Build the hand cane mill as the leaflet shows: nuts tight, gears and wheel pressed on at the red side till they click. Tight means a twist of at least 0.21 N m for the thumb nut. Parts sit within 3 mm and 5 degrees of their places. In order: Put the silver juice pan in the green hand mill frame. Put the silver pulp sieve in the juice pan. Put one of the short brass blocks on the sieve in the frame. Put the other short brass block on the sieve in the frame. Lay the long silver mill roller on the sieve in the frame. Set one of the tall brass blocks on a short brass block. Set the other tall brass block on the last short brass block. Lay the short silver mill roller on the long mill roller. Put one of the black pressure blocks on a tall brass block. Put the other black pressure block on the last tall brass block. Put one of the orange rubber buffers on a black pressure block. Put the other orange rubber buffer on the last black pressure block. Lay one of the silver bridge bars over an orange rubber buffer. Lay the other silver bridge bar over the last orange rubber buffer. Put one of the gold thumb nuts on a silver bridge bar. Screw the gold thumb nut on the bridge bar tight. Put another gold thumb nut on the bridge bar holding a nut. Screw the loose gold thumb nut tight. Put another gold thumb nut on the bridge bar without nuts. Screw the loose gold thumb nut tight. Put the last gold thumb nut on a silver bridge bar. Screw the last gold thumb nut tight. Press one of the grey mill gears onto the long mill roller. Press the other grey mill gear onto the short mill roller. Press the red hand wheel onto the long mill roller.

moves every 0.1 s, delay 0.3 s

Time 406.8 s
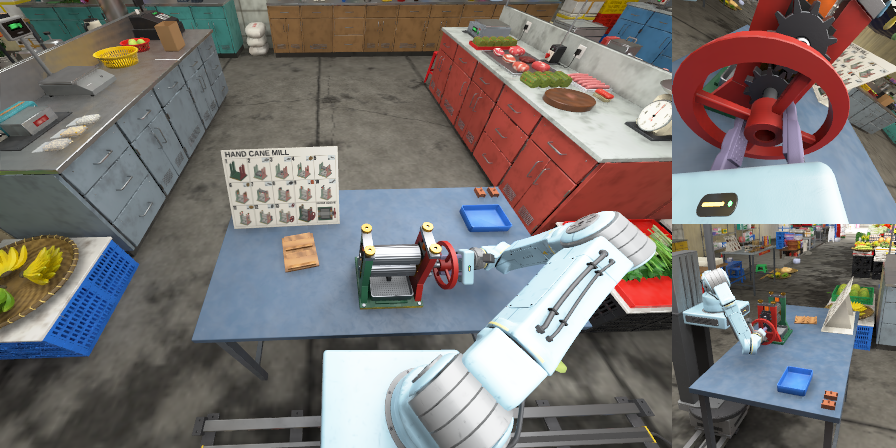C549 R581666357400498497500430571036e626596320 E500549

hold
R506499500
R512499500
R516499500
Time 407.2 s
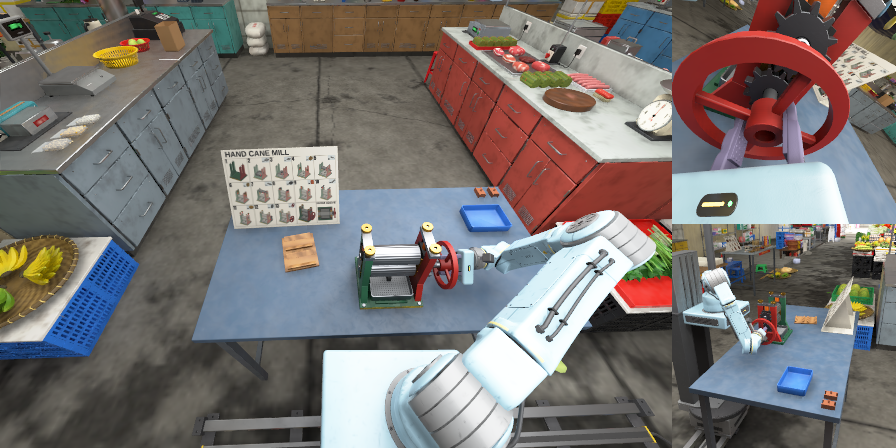C549 R581666357400498497500430571036e626596320 E500549

R515498500
R511498500
R507499500
R504499501
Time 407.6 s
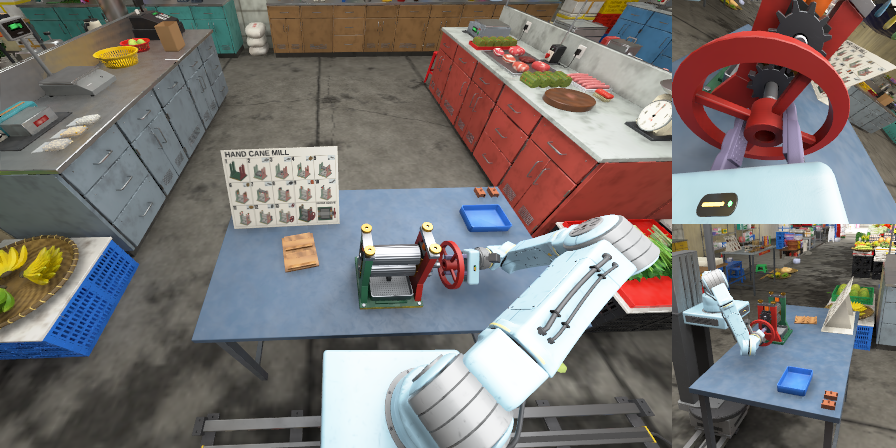C549 R586666357400498497499430571036e627597318 E500549

hold
hold
hold
hold
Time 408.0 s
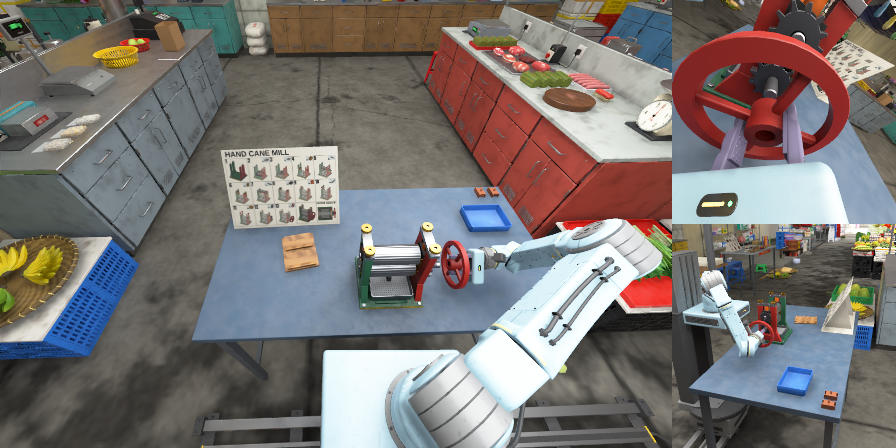C549 R589666358400498497500430571036e629598317 E500549

R494498499500500499500
R488498498
R485498498
R486498499
R488498499
R490498499
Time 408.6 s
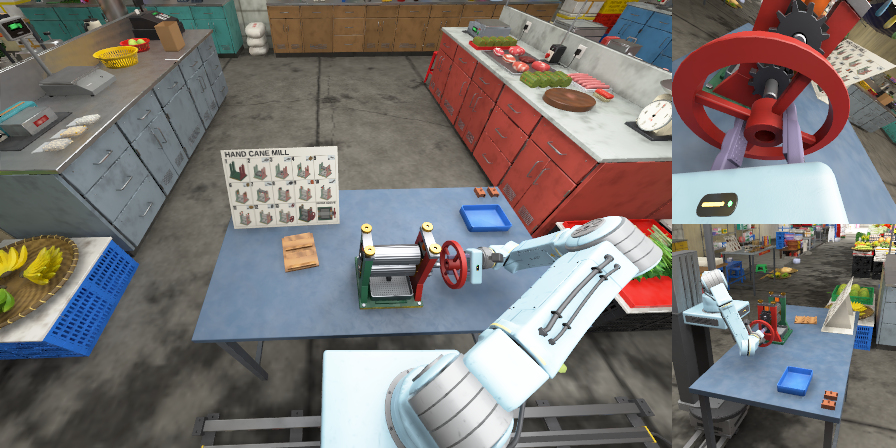C549 R587666357400499498499429571036e628597318 E500549

R492499499
R493498500500500500500
R494498500
hold
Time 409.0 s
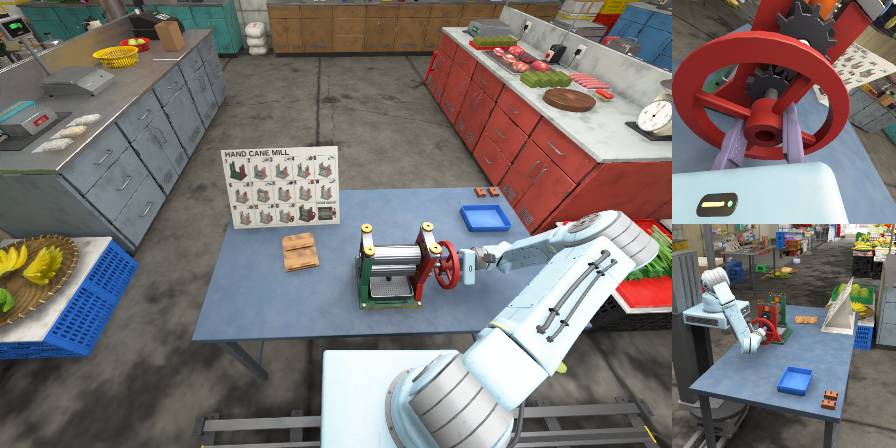C549 R581666357400499498499429571036e626595319 E500549

hold
R492498499
R485498499
R484498499
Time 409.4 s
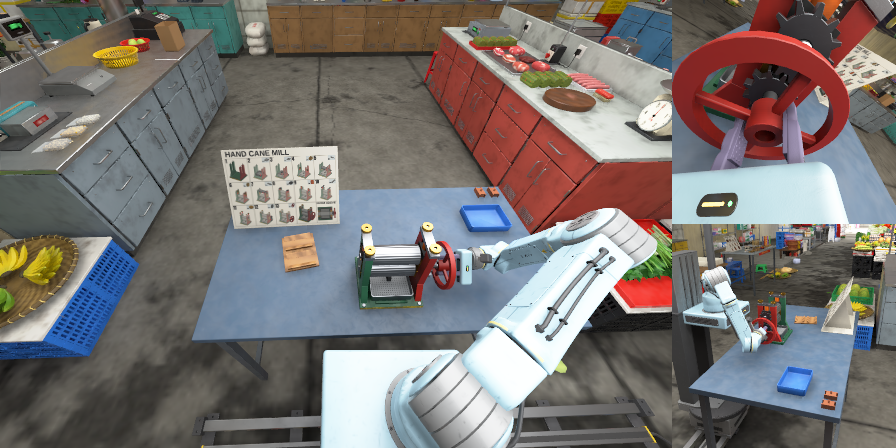C549 R580666357400499498499429571036e625594320 E500549

R488498499
R492498500
R493498500
R495497499
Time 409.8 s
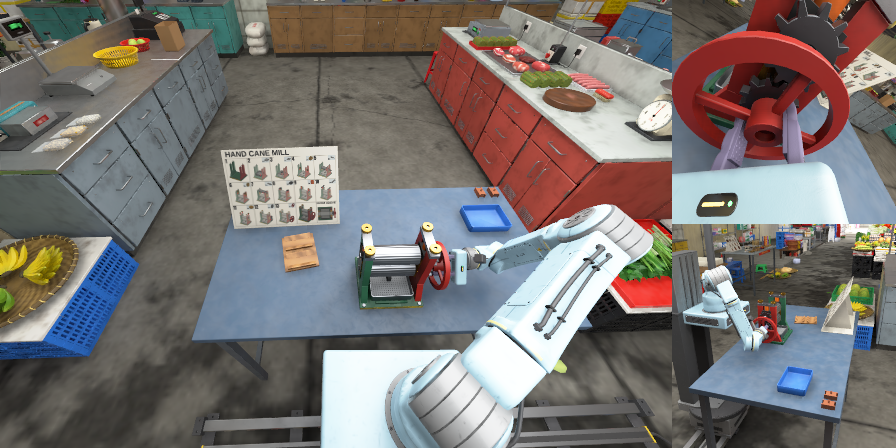C549 R575666357400499498499429571036e624593322 E500549

hold
hold
R500497500
R503497500
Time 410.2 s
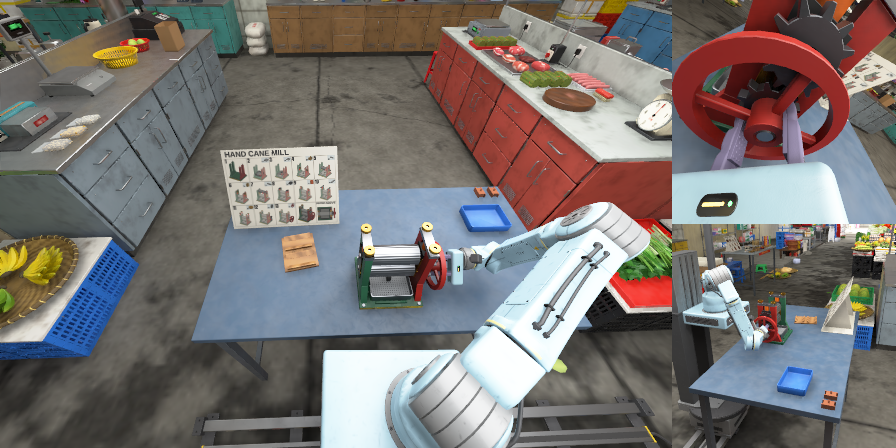C549 R573666357400500498499429571036e623593322 E500549

R503497500
hold
hold
hold
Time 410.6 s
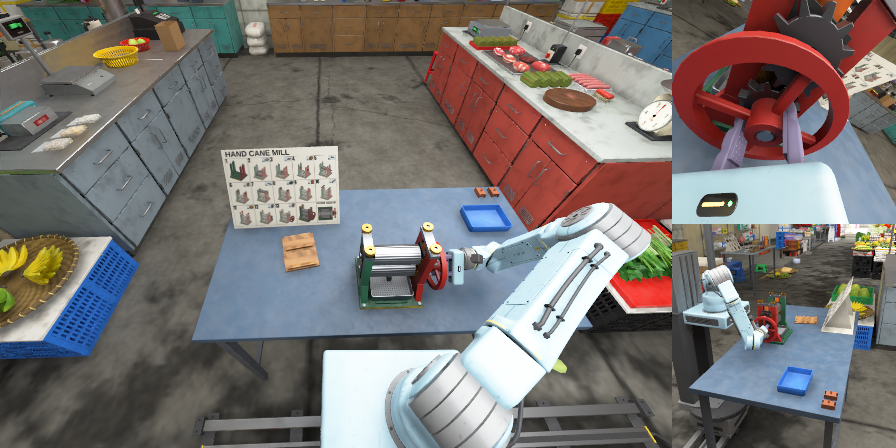C549 R574666357400499498499429571036e623593322 E500549

R502497500
R503497500
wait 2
R501498500
R499500500500500500514
R499500500500500500508
hold
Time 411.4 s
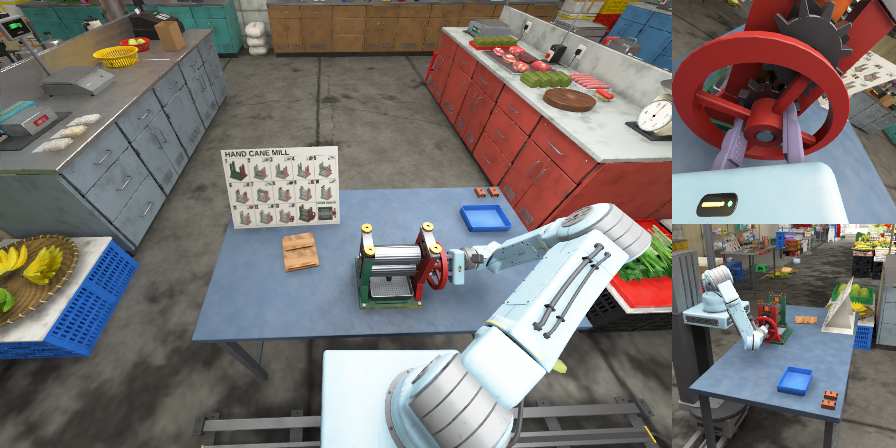C549 R574666357400499498499429571036e623593322 E500549

hold
hold
R500499501
hold
